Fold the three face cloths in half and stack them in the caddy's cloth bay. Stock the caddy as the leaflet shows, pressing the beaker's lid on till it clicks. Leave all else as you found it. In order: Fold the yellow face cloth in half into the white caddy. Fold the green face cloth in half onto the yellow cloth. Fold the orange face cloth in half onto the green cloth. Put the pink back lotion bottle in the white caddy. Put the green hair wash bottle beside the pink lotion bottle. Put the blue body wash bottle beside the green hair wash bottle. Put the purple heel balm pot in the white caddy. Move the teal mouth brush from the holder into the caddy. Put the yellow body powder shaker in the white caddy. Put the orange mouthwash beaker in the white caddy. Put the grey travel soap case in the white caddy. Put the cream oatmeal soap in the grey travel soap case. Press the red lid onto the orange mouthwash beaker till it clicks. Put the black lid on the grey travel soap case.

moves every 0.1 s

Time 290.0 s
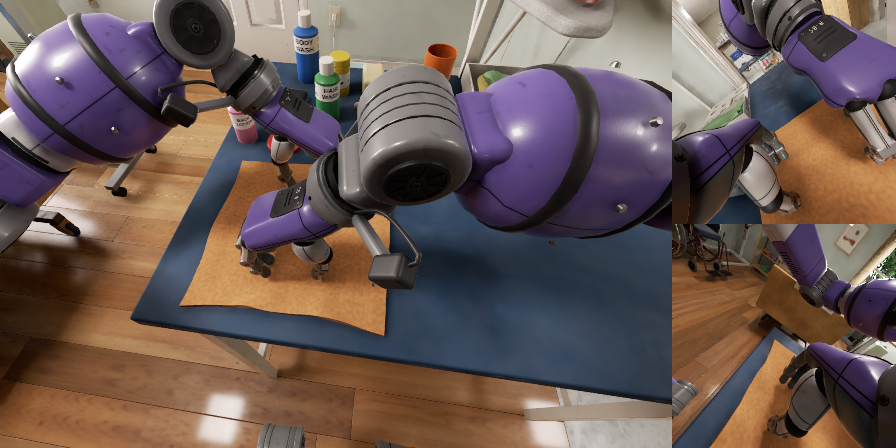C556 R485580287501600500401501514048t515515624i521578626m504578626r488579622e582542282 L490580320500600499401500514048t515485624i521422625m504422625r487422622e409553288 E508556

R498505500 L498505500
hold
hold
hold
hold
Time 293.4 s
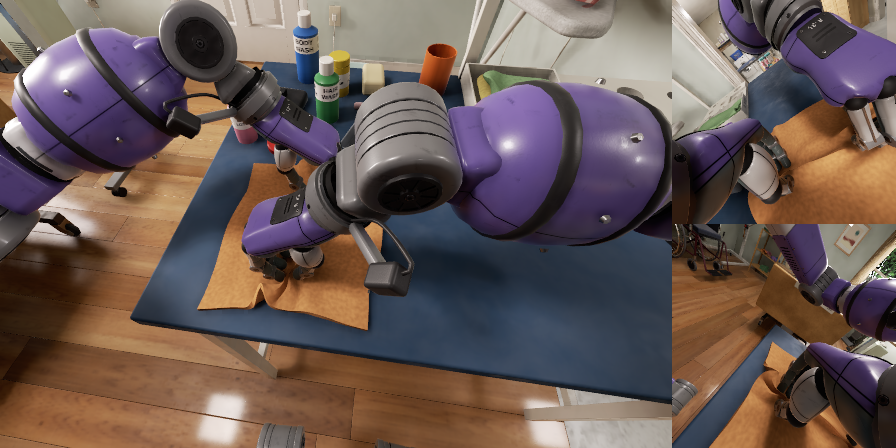C556 R485582287500600500401500514008t515537622i521559624m504561624r488559622e582543281 L490582320500600500401500514012t516463622i521438624m504434624r487438622e408554287 E508556

Lr500502500
Rt501506498i500494499m500498500r500498500 L498504500t500495499i500506499m500504500r500502500
R500503500 L498504500i500506498m500505499r500503500
Rt501504499i500495499r500498500 Lt500494498i500506498
Rt500502500i500496499 Li499507498
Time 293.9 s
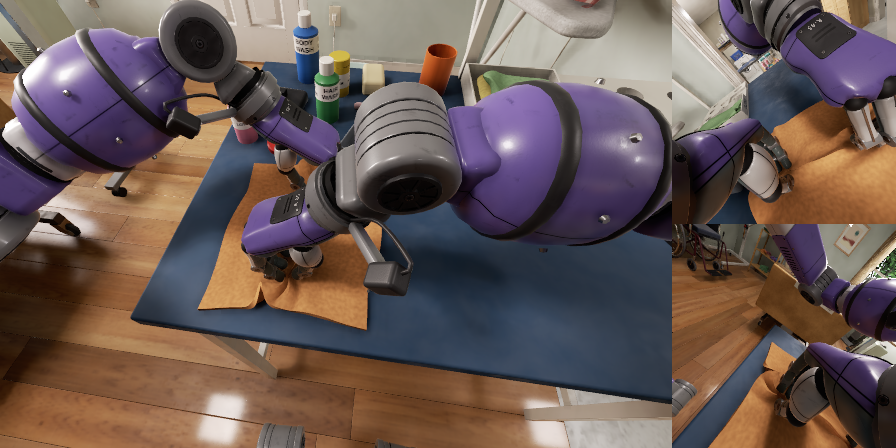C556 R485582287500600500401500514007t515537622i521558625m504560624r488556622e582544282 L490582320501600500401501514009t516463622i521440624m504437625r487442622e408555287 E508556

Rt500501500i500497499
Rt500500501i500498500m500500501r500499500
Rt500498501i500499500m500501501 Lm501504499r500501500
hold
Rr500499500
Rt500498500i500499500 Lt501495499
Li500505499
hold
Rt501503500i500497500m500499500 Lt501494498i500506498m500504499r500501500
Rt501508498i500494498m500498499 Lt501493498i500507498
Rt501512497i500493498m500497499
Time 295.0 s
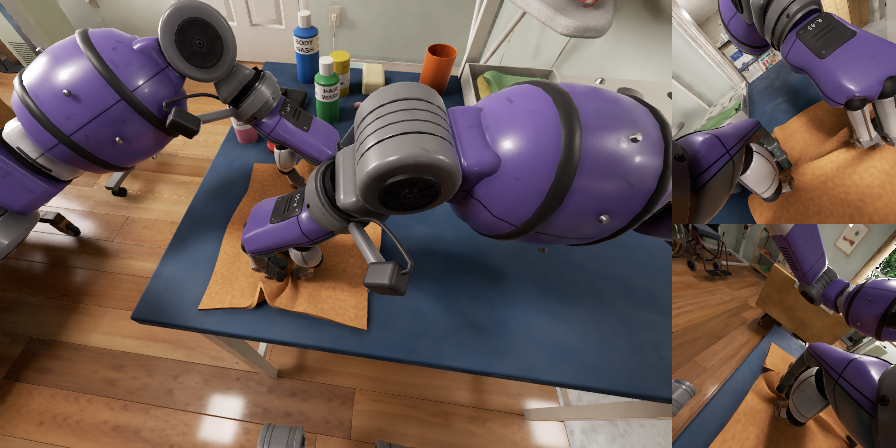C556 R485582287500600500401500514008t515535623i521558625m504559624r488554622e582543282 L490582320501600500401501514008t516462622i521441625m504438625r487444622e408555287 E508556

Ri499493497m500497499 L498503501
Lm500504499
Ri499493498r500499500 L499504500
L499504500t500493498r500501500
Ri500492498
Rt502510497m500497500 Li499507498
Rr500499500
Rm500497499 Li500508498m500504499
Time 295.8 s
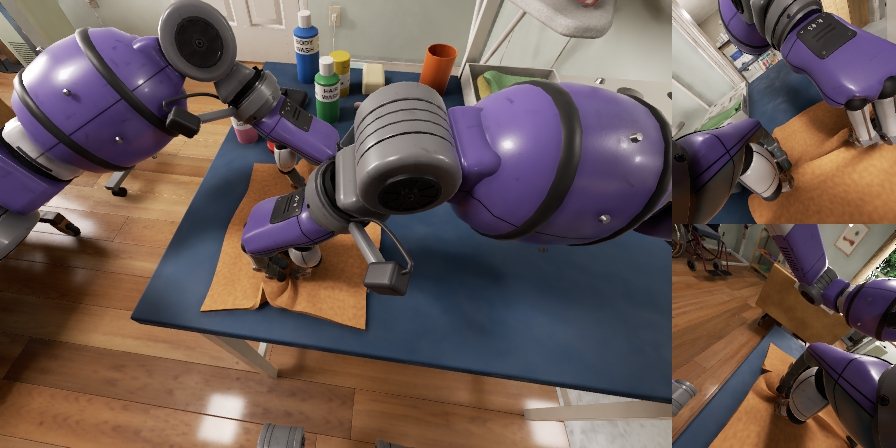C556 R485582287500600500401500514005t515537623i521557625m504558625r488553622e582543282 L490582320501600500401501514007t516462622i521441625m504440625r487445622e408554287 E508556

Rt502511496i500492497r500499500 Lt501492498
hold
R501502499m500497499 L499502501r500501500
R501499499 L499500500t500491497i499508497m500504499
R501497499 L499497500i499509497
R500496500 L499495500500499500500r500501500
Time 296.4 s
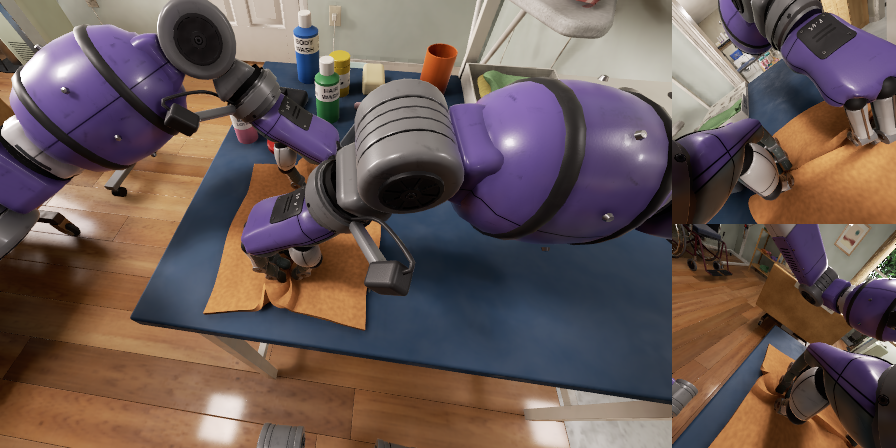C556 R485581287501600500401501514003t515538623i521557625m504556624r488552622e582543282 L490581320500600499401500514004t516462623i521442625m504442624r487446622e409554287 E508556

R500494500t501510497 L500494500
R500494500 L500494500
R500494500 L500494500
R500494500t501510497i499491498r500499500 L500494500
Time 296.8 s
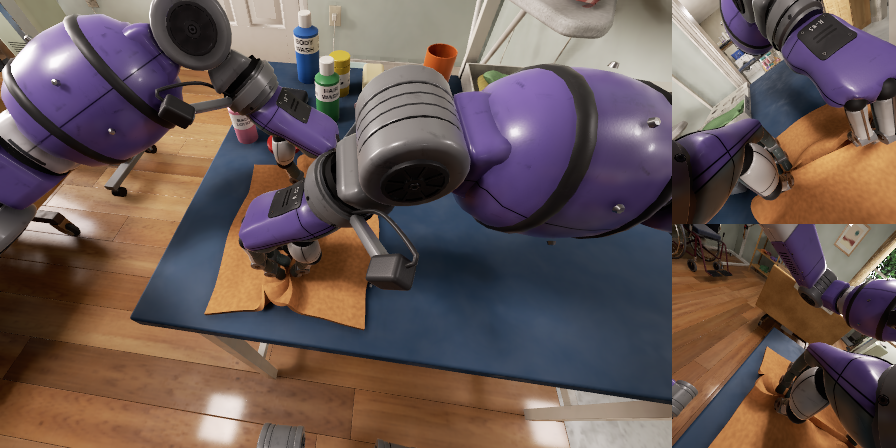C556 R485579287501600500401501514002t515539623i521557625m504555624r488552622e582542282 L490579320500600499401500513004t516462623i521443625m504443624r487447622e408553287 E508556

R500494500 L500494500
R500494500i499491497m501498499 L500494500500500501500
R500494500t501512496i499491497r500499500 L500494500m500502500
R500494500 L500494500
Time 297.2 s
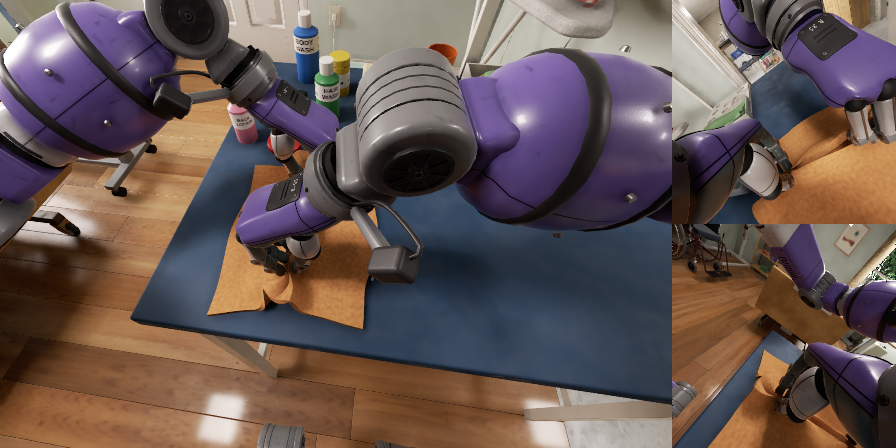C556 R485576287501600500401501514002t515538623i521556626m504555624r488551622e582540282 L490576320499600499401499513004t516462623i521443625m504443624r487447622e409552288 E508556

R500494500m500498500 L500494500t501491497r500501500
R499494500r500499500 L500493500t501490497i500508498
R500496500i500490497
R500498500m500497499 Lm500502499
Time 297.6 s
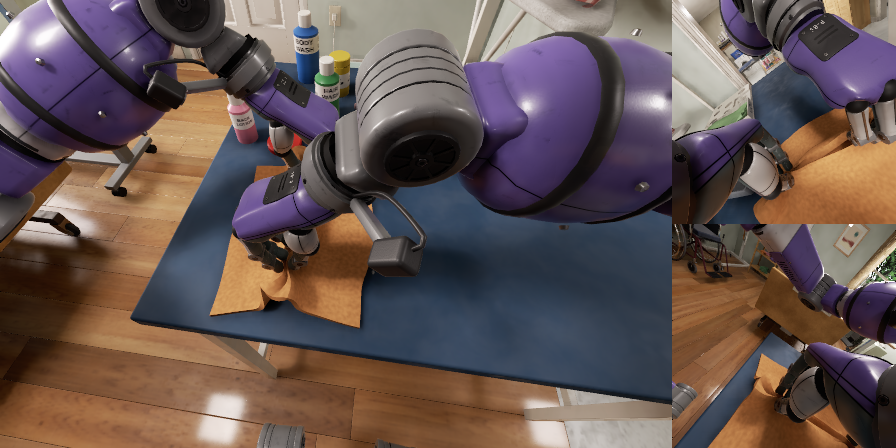C556 R485574287501600500401501514002t515538624i521556626m504554624r488550622e582539283 L490574320499600499401499513003t516462623i521443625m504443625r487447622e409551289 E508556

Rt502513496 L500500500t500489496i499509497m500503499r500501500
Ri499490496r500499500
Lr500501500
R500497500t501514495m500497499 L500497501
R500493501 L500492501
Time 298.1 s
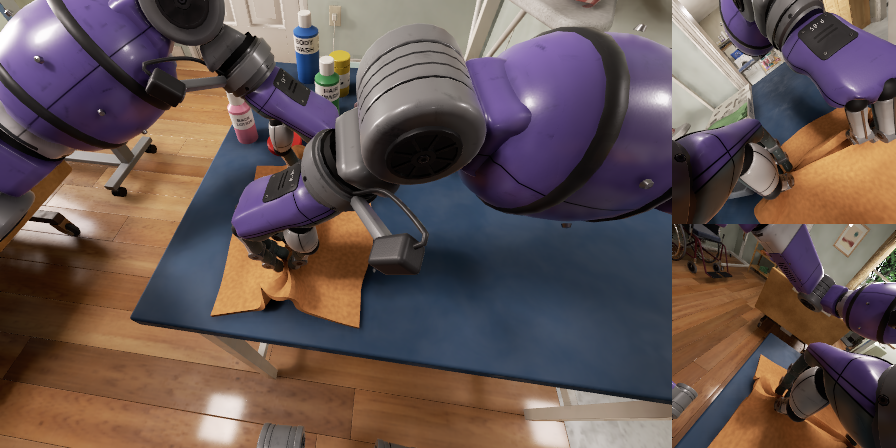C556 R485573287501600500401501514001t515538624i521556626m504554624r488549622e582539283 L490573320499600499401500513003t516462623i521444625m504444625r487448622e409551289 E508556

R500490501 L500489501
R501489501 L500489500501500500500
R501490500 L500490500
R500490501 L500490500
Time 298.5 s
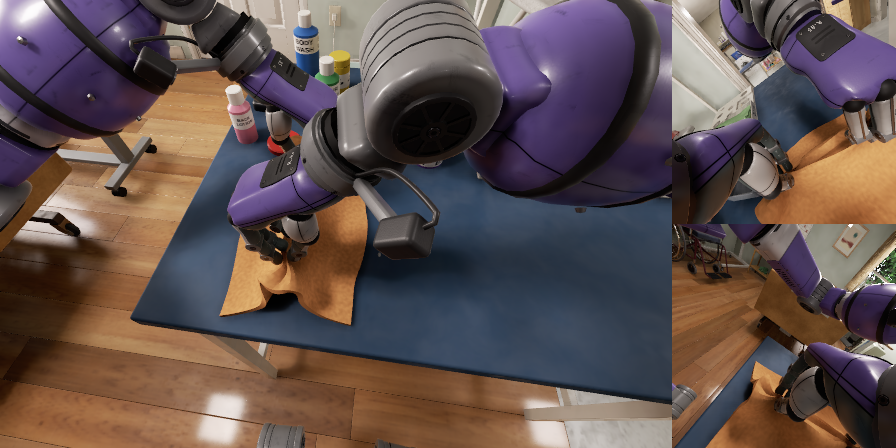C556 R485569287501600500401501514001t515538624i521556626m504554625r488549622e582536284 L490569320499600500401499513003t516462623i521444625m504444625r487449622e409549290 E508556

R500489501 L500489501
R500489501 L500489501
R501489500 L500489501
R500489501501500500500 L501489500
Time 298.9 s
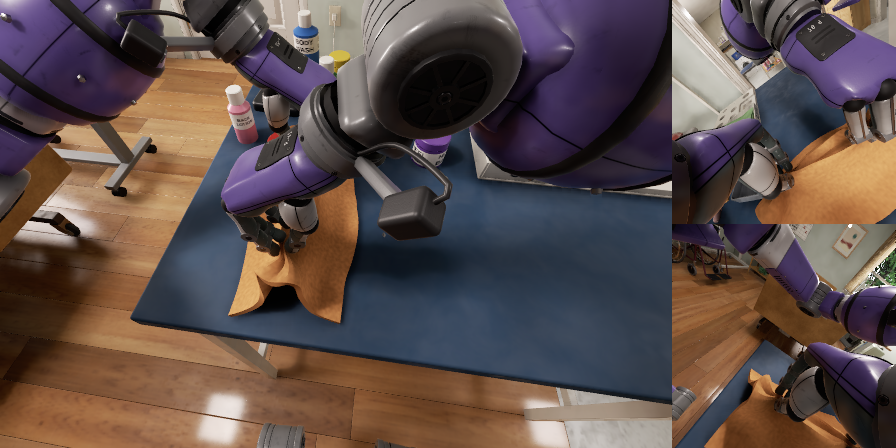C556 R485564287501600500401501514001t515538624i521556626m504554625r488549622e581534284 L490564320499600500401499513003t516462623i521444625m504444625r487449622e410547291 E508556

R500489501 L501489501500500499500
R500489501 L501489501
R501488502 L500488502
R501487503 L501487502
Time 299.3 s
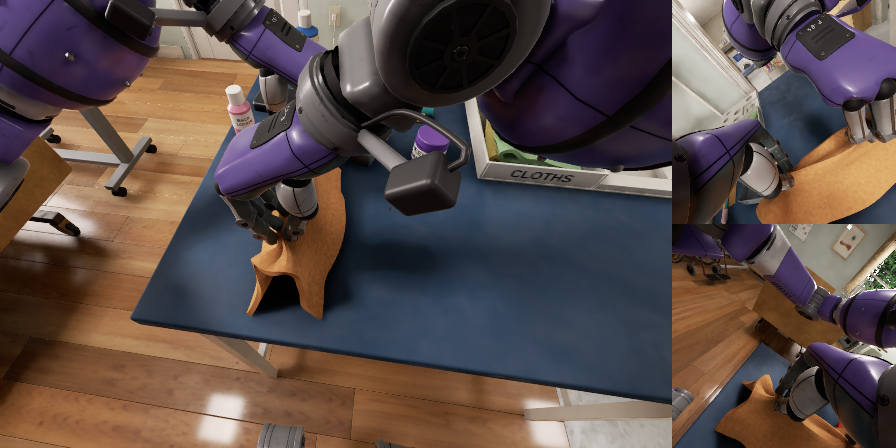C556 R485559288500600500401500514001t515538624i521556626m504554625r488549622e581531285 L490559321500600500401500513003t516462623i521444625m504444625r487449622e411545292 E508556

R502487503 L501487503
R502487503e502490500 L501487503
R501486503e500489501 L501486503
R501486503e499491501 L501486503
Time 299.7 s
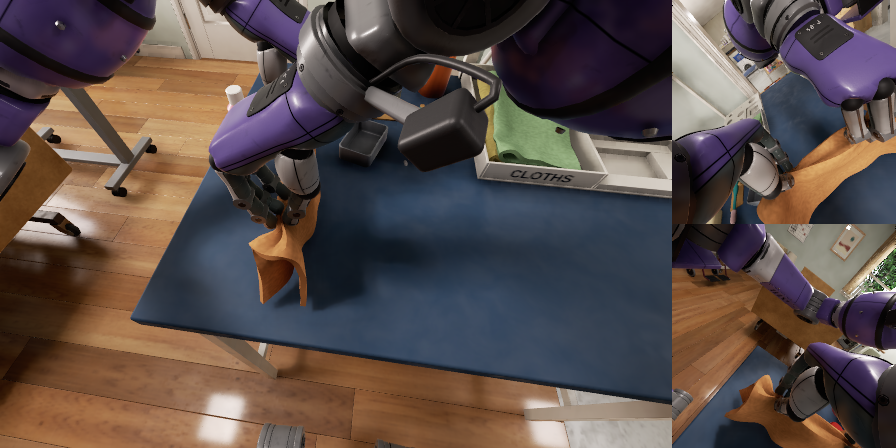C556 R486554289500600500401500514001t515538624i521556626m504554625r488549622e581527285 L490554322500600500401500513003t516462623i521444625m504444625r487449622e413542294 E508556

R501486503e499493501 L502486503
R502486504e501491500 L502486504
R502487504 L501486504
R501486503 L501485504
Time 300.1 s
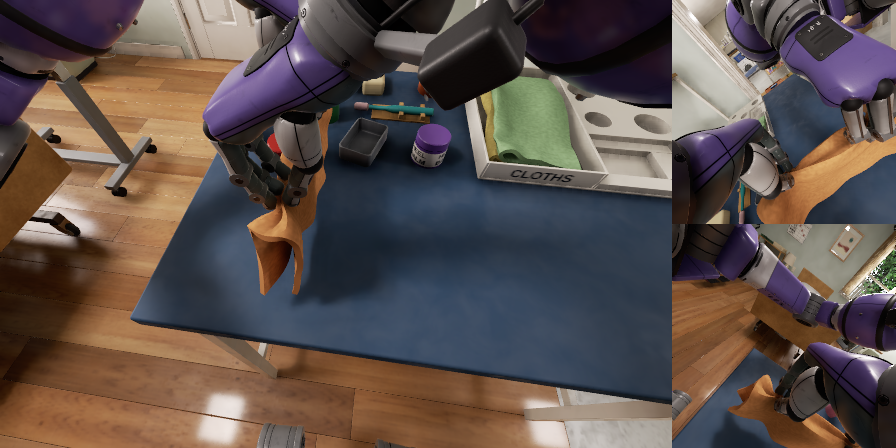C556 R487548291500600500401500514001t515538624i521556626m504554625r488549622e581524285 L491548324500600500401500513003t516462623i521444625m504444625r487449622e415539296 E508556

R501486503 L502486503
R501486503 L502487503
R501490503 L501490502
L500495501
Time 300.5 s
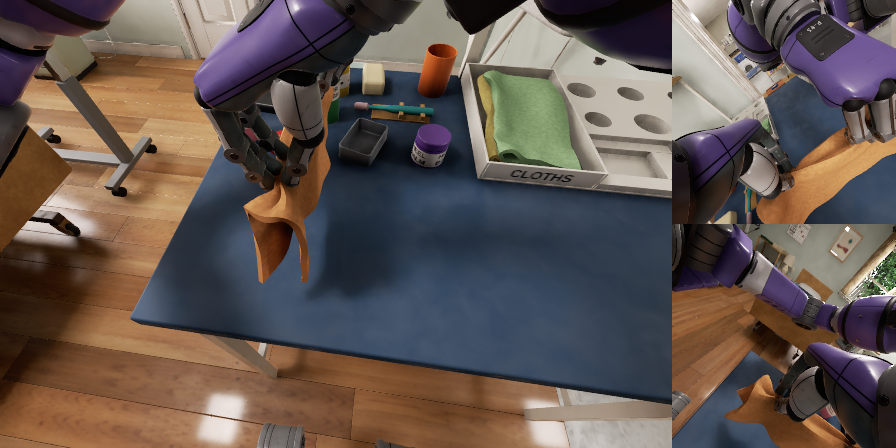C556 R487543292501600500401500514001t515538624i521556626m504554625r488549622e580521285 L492543325500600500401500513003t516462623i521444625m504444625r487449622e417536298 E508556

R500499500
hold
R500500500
hold
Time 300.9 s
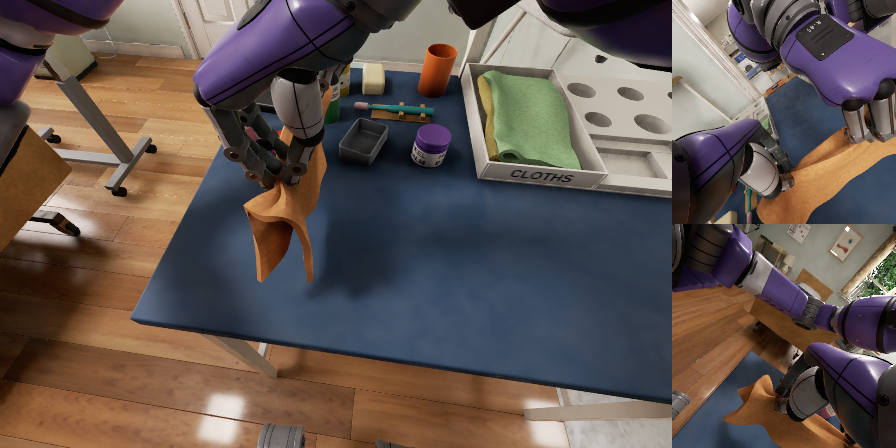C556 R487543292501600501401500514001t515538624i521556626m504554625r488549622e580521285 L492543325500600500401500513003t516462623i521444625m504444625r487449622e417536298 E508556

hold
hold
hold
hold
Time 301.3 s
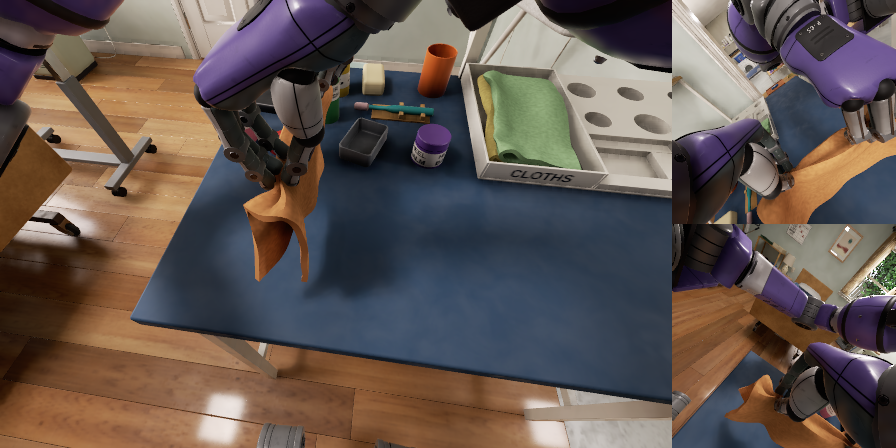C556 R487543292500600500401500514001t515538624i521556626m504554625r488549622e580521285 L492543325500600500401500513003t516462623i521444625m504444625r487449622e417536298 E508556

hold
hold
hold
hold
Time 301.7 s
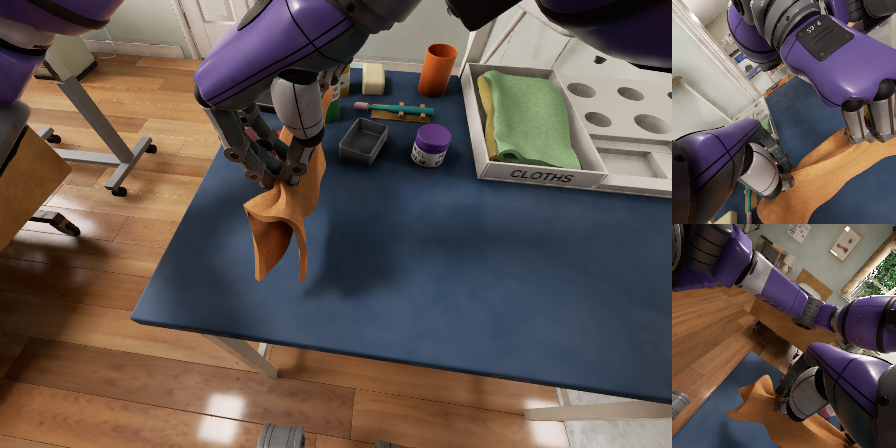C556 R487543292500600500401500514001t515538624i521556626m504554625r488549622e580521285 L492543325500600500401500513003t516462623i521444625m504444625r487449622e417536298 E508556

hold
hold
hold
hold
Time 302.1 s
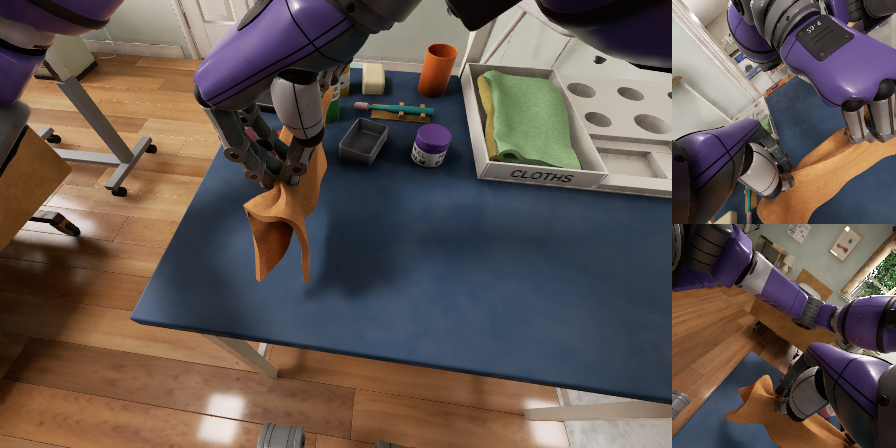C556 R487543292500600500401500514001t515538624i521556626m504554625r488549622e580521285 L492543325500600500401500513003t516462623i521444625m504444625r487449622e417536298 E508556

hold
hold
hold
B500499500
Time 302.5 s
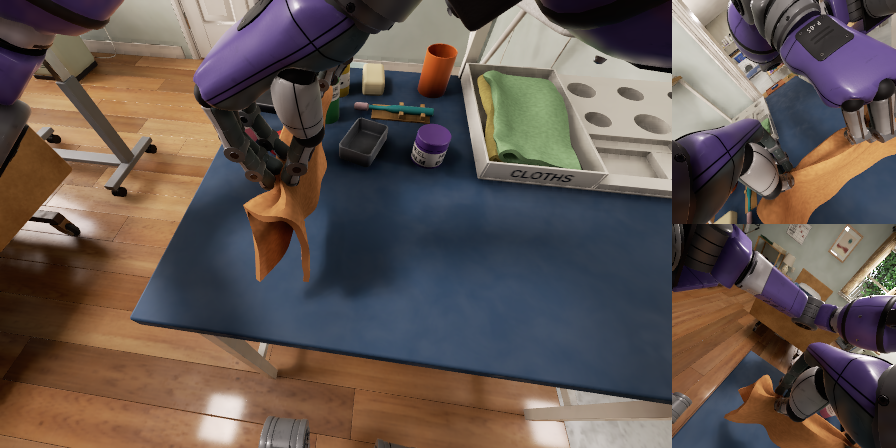C556 R487543292501600500401500514001t515538624i521556626m504554625r488549622e580521285 L492543325500600500401500513003t516462623i521444625m504444625r487449622e417536298 E508556

B502496500
B504492500
B506487500
B508482500
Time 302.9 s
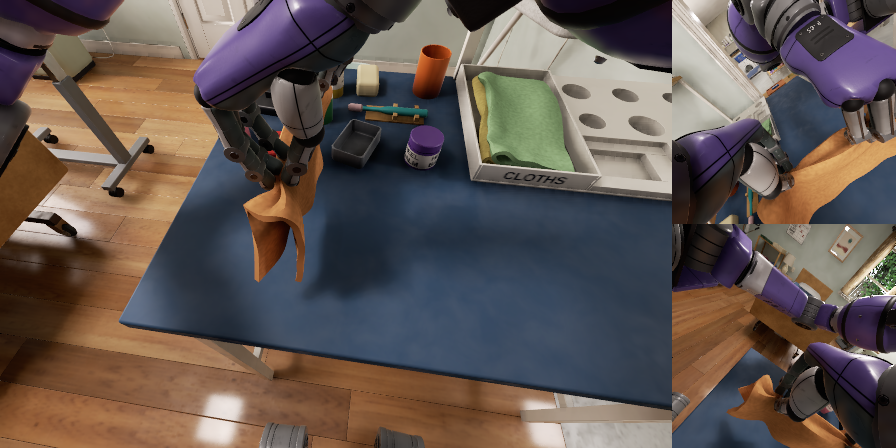C557 R492551293501600500401501514001t515538624i521556626m504554625r488549622e584528286 L497550326501600500401500513003t516462623i521444625m504444625r487449622e422543299 E508556

R501500500500500501500 B510478499
B512475499
B513471499
B514468500
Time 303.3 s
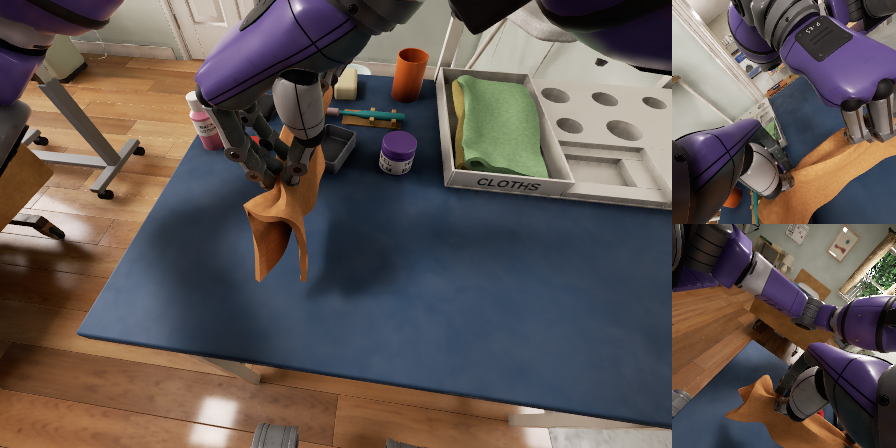C557 R489545294500600500401500513001t515538624i521556626m504554625r488549622e581523288 L493545327501600500401501513003t516462623i521444625m504444625r487449622e417538300 E508556

B515466500
B517464499
B518461499
B518461499
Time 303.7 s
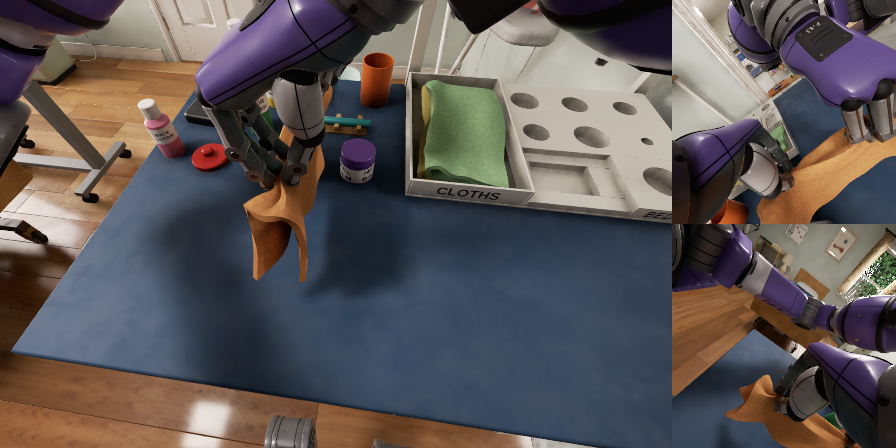C556 R495547295500600500401500513001t515538624i521556626m504554625r488549622e586525289 L500547328500600500401500513003t516462623i521444625m504444625r487449622e423540300 E508556

B518460500
B518461499
B518460499
B517462499
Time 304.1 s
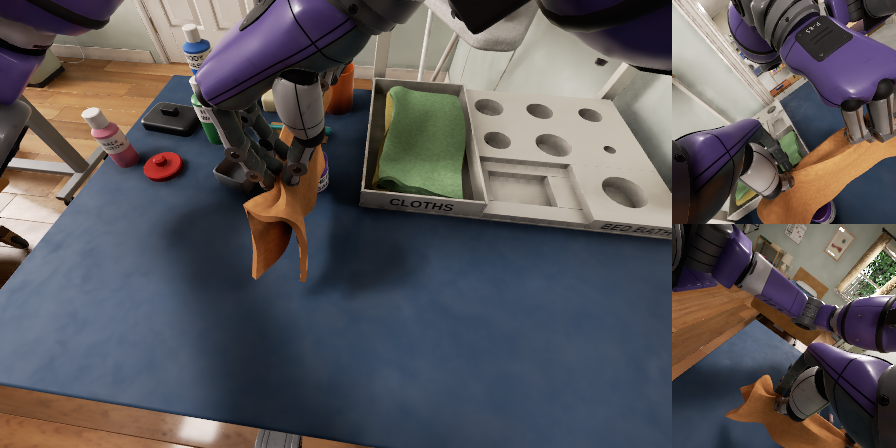C556 R491546296500600500401500514001t515538624i521556626m504554625r488549622e582524289 L495546329500600500401500513003t516462623i521444625m504444625r487449622e418539302 E508556

B516464500
B515466500
B514469500
B513471499
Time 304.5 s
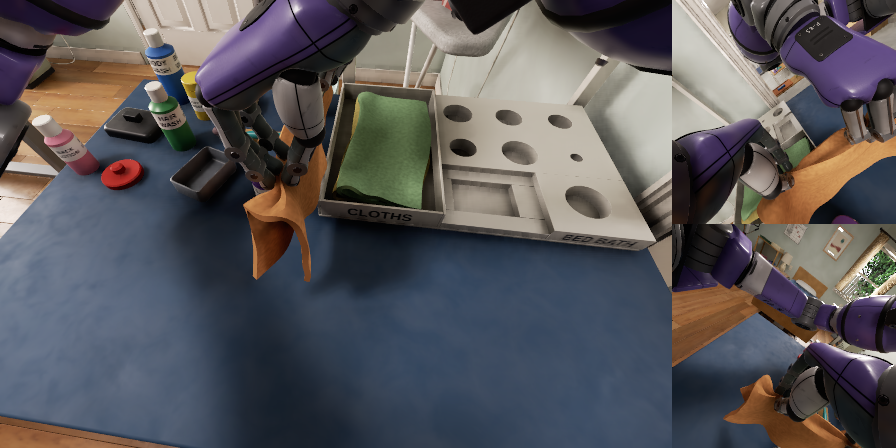C556 R486544293500600500401500514001t515538624i521556626m504554625r488549622e577522285 L490544325500600500401500514003t516462623i521444625m504444625r487449622e414537299 E508556

B511476499
B510479499
B508483500
B506487500
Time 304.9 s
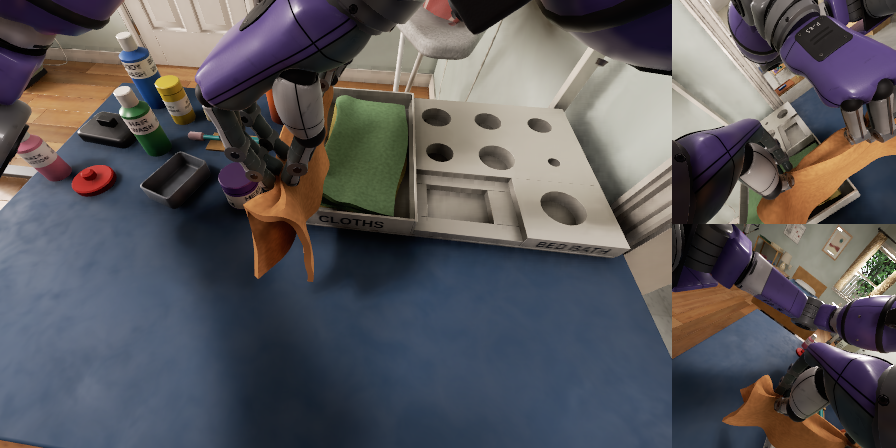C556 R488546296500600500401500514001t515538624i521556626m504554625r488549622e580524289 L492546329500600500401500514003t516462623i521444625m504444625r487449622e417539303 E508556

B504492500
hold
hold
hold
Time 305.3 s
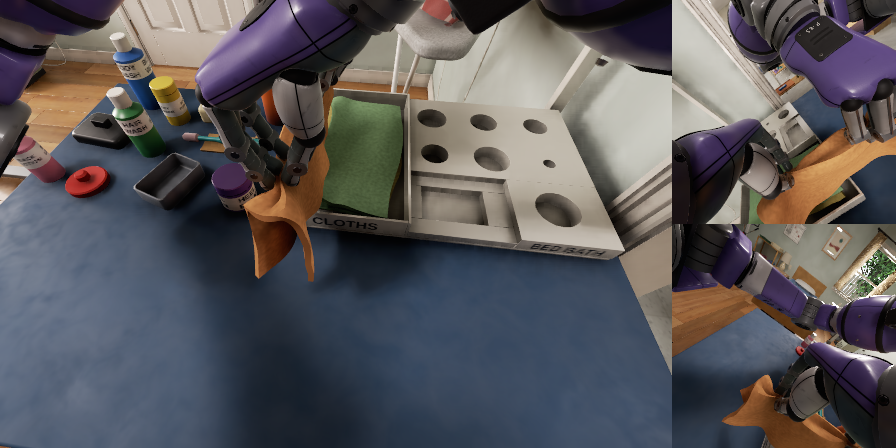C556 R489543297500600500401500514001t515538624i521556626m504554625r488549622e582521290 L493543329500600500401500513003t516462623i521444625m504444625r487449622e419536303 E508556

hold
hold
hold
hold
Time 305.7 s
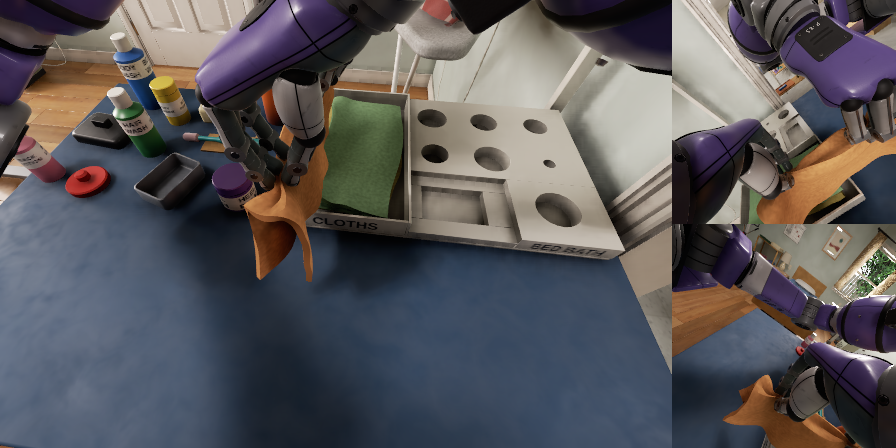C556 R489543297500600500401500514001t515538624i521556626m504554625r488549622e582521290 L493543330500600500401500513003t516462623i521444625m504444625r487449622e419536303 E508556

R499500508 L500500508
R498500516500501500500 L500500516500501500500
R498501521 L500500520
R498500521500501500500 L500500520
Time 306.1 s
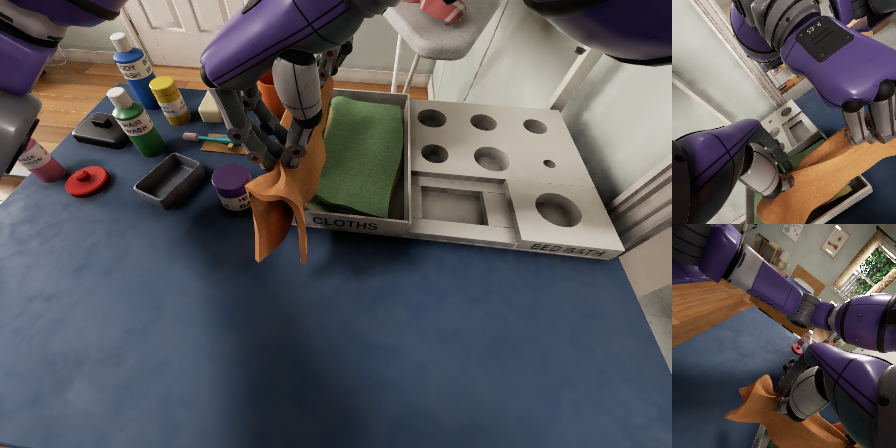C556 R488543303500600500401500515001t515538624i521556626m504554625r488549622e581522291 L493543336500600500401500514003t516462623i521444625m504444625r487449622e422535304 E508556

R498500520 L500500520500501500500
R498500520 L501500520
R498500520500501500500 L500500520501501500500
R498500520 L500500520
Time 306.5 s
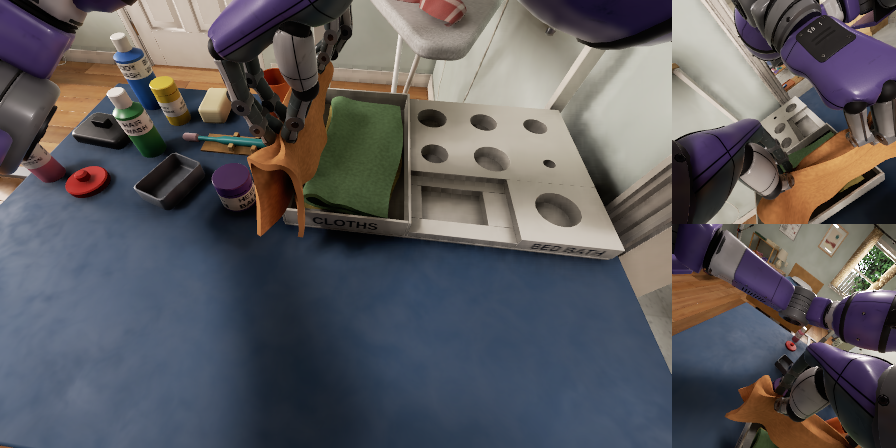C556 R487543311500600500401500516001t515538624i521556626m504554625r488549622e578522292 L493543344501600500401501516003t516462623i521444625m504444625r487449622e426533306 E508556

R498500520 L500500519500501501500
R498500520501501500500 L501500520
R498500520 L500500520501501500500
R498500520500501500500 L500500520501501500500
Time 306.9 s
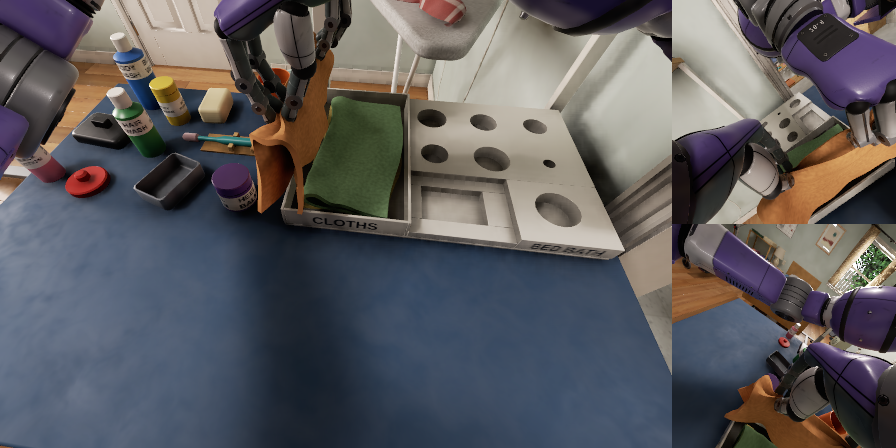C556 R486543320500600500401500517001t515538624i521556626m504554625r488549622e575522293 L493543352500600500401500517003t516462623i521444625m504444625r487449622e431530308 E508556

R497500520500501500500 L500499519
R498500520e491496503 L501500519500501500500
R498501518500501500500e491496503 L500501518
R498502516e493499502 L500502516
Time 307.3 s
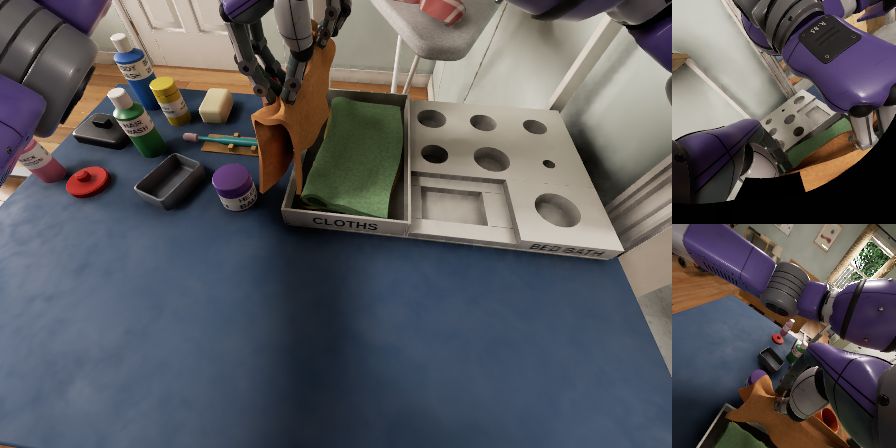C555 R485546326500600499402500518001t515539624i521556626m504554625r488549622e571524293 L493546359500600499402500518003t516462623i521443625m504444625r487449622e438528309 E508556

R498504512e494502502 L499504511
R498505507501501500500e497502501 L500506507501501500500
R499507503e501501500 L500507503
R500507501e501503500 L501507501
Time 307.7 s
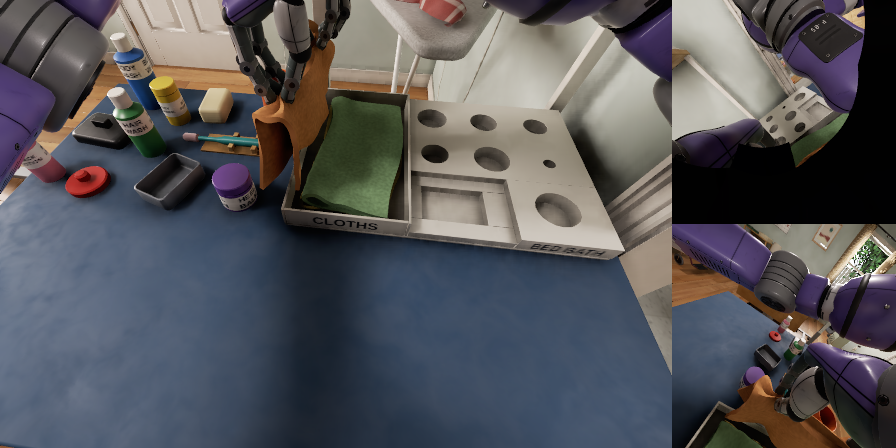C556 R485546330500600500402500519001t515539624i521556626m504554625r488549622e570522295 L493546362500600500402500519003t516462623i521443625m504444625r487449622e441525311 E508556

R502507500 L502507500
R504506499 L503506500
R506505499 L505505499
R506504499 L506504499
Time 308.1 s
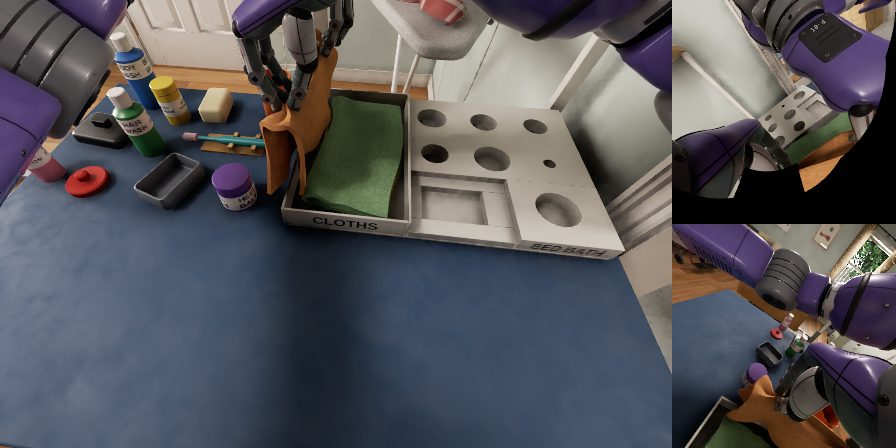C556 R487548330500600500402500519001t515539624i521556626m504554625r488549622e571524295 L495548362500600500402500519003t516462623i521443625m504444625r487449622e441527310 E508556

R507504499500499500500 L506504499500499500500
R507505499 L506505499
R507505499 L506505499
R506504499 L506505499
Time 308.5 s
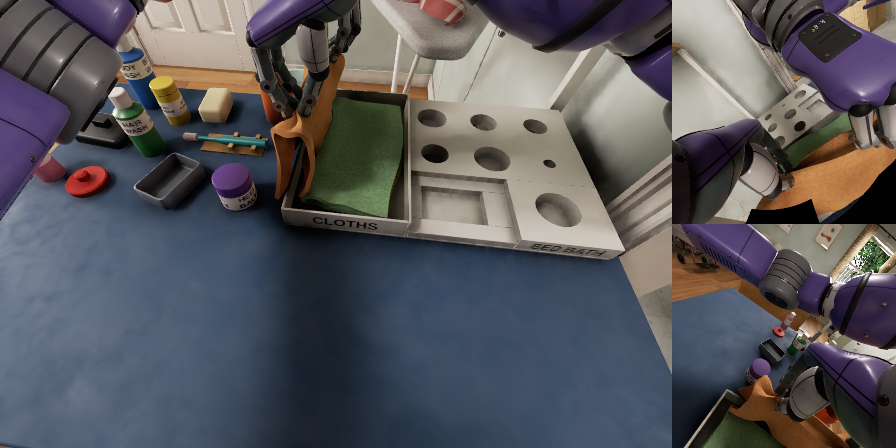C556 R490550330500600500402500518001t515539624i521556626m504554625r488549622e574526294 L497550362500600500402500518003t516462623i521443625m504444625r487449622e441528311 E508556

R507504499 L507504499
R507505499 L507504499
R507505499 L507504499
R507504499 L506505499
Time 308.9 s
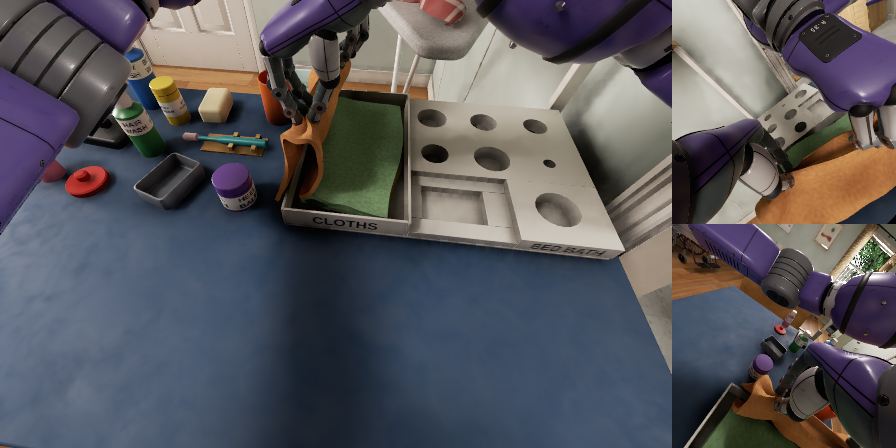C556 R492552329500600500402500518001t515539624i521556626m504554625r488549622e576527293 L500552362500600500402500518003t516462623i521443625m504444625r487449622e443529311 E508556

R508504499 L506505499
R508505499 L507505499
R507505499499499500500 L507504500
R507505499 L507505500500499500500
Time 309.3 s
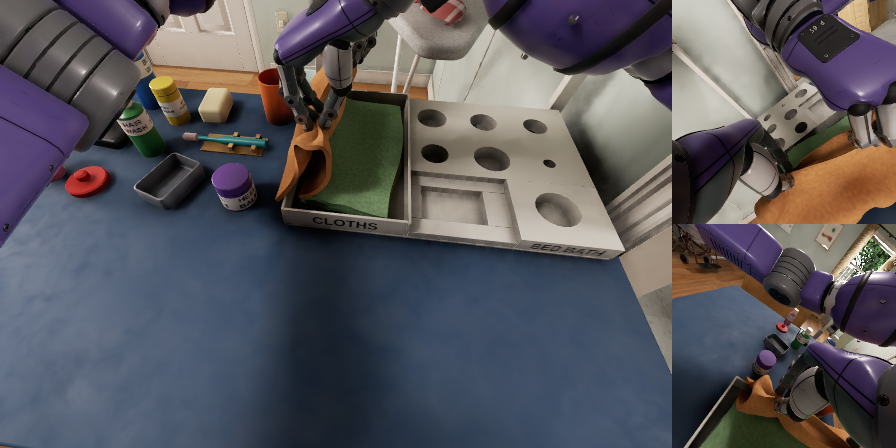C556 R495554329500600500402500517001t515539624i521556626m504554625r488549622e579529292 L503554361500600500402500518003t516462623i521443625m504444625r487449622e444530311 E508556

R507505499 L506505499
R507505499 L506505499
R507505499 L507505499
R507505499 L507506499
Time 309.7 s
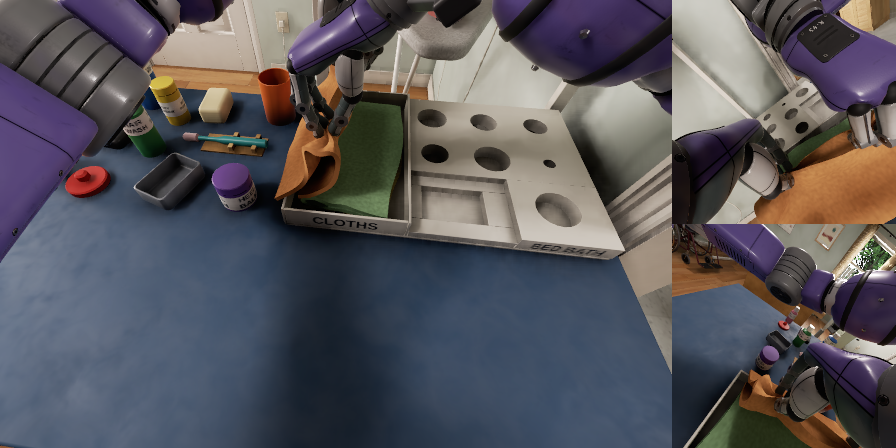C556 R499556329500600500402500517001t515539624i521556626m504554625r488549622e582530290 L506556361500600500401500517003t516462623i521444625m504444625r487449622e445532311 E508556

R507505499 L507505499
R507505499 L507505499
R507506499 L507506499
R507506499 L507506499
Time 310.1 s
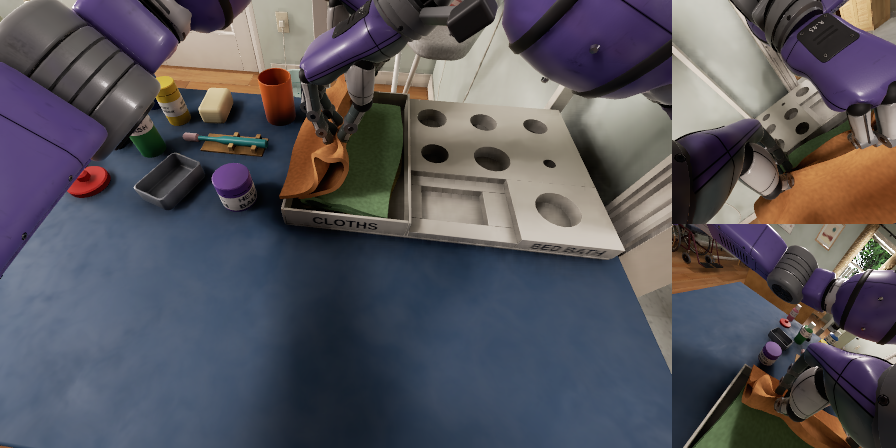C556 R501558328500600500402500517001t515539624i521556626m504554625r488549622e584532289 L509558361500600500401500517003t516462623i521444625m504444625r487449622e447533311 E508556

R507506499 L507506499
R507505499 L507505499
hold
R502501500 L501501500
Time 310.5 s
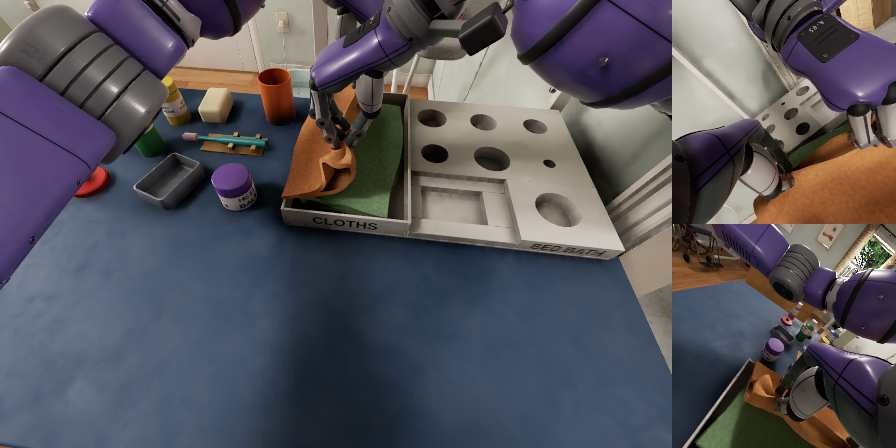C556 R504560328500600500402500517001t515539624i521556626m504554625r488549622e586533287 L511560360500600500401500517003t516462623i521444625m504444625r487449622e448534311 E508556

hold
L500500500
hold
R501500500 L501500500
R504502499e504498498 L504502500
R507503499501499500500 L507503499
R508504499 L508504499e503498500
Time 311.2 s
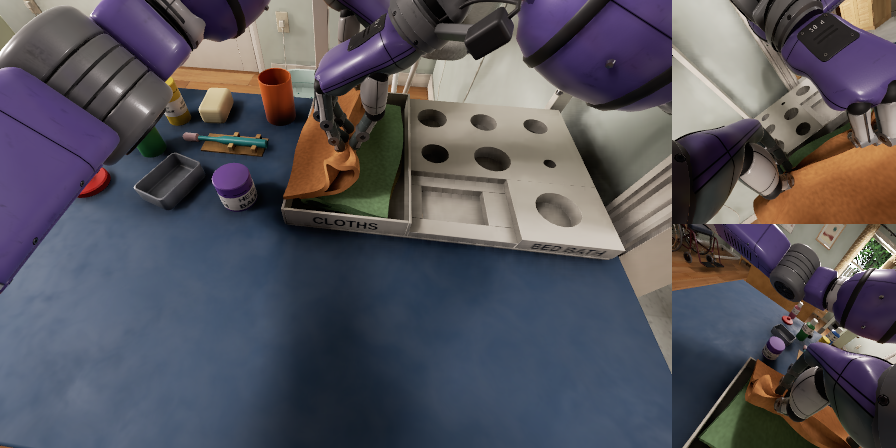C556 R505561328500600500401500517001t515539624i521556626m504554625r488549622e588533287 L512561360500600500401500517003t516462623i521444625m504444625r487449622e449534311 E508556

R508504499 L508504499
R508504499 L508504499500499500500
R508504499 L508505499
R509505499 L507504499
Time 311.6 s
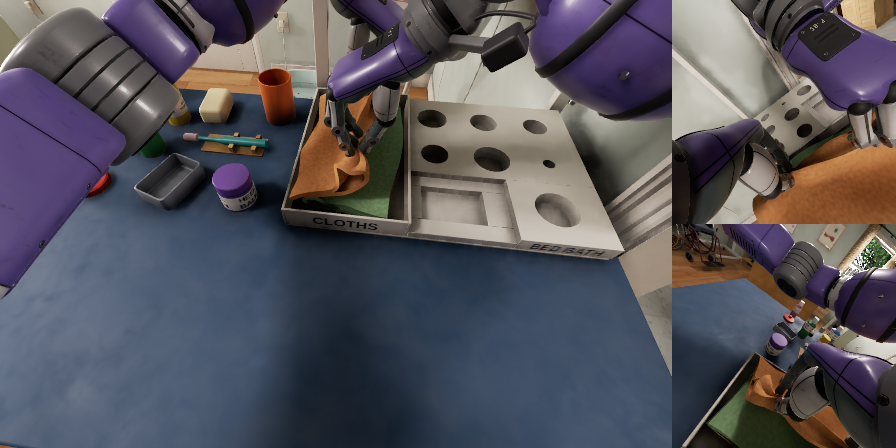C555 R508565326500600501401500517001t515539624i521556626m504554625r488549622e590536283 L515565358500600500401500516003t516462623i521444625m504444625r487449622e450536309 E508556

R508505499 L507504499
R506505499 L507505499
R506506499 L506506500
R506507499500499500500 L505507500
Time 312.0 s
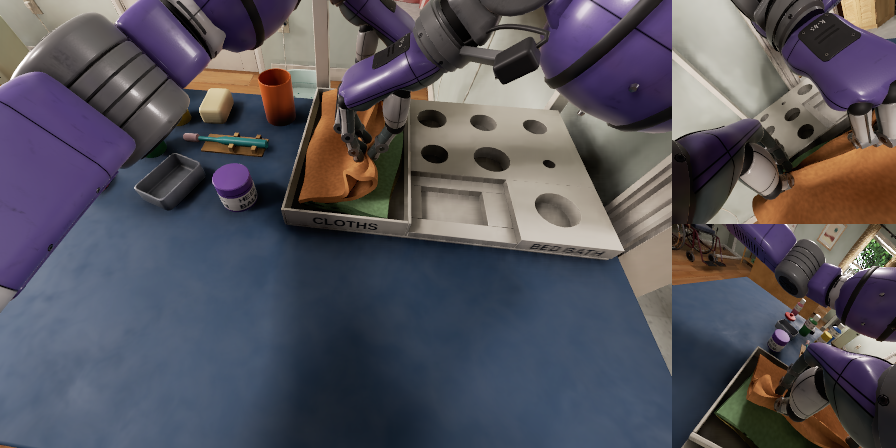C555 R511567326500600501401500517001t515539624i521556626m504554625r488549622e592538282 L518567358500600500401500516003t516462623i521444625m504444625r487449622e452537309 E508556

R505507499 L504507499
R504506499 L504507499
R504506500 L505506499
R505506500 L505506500
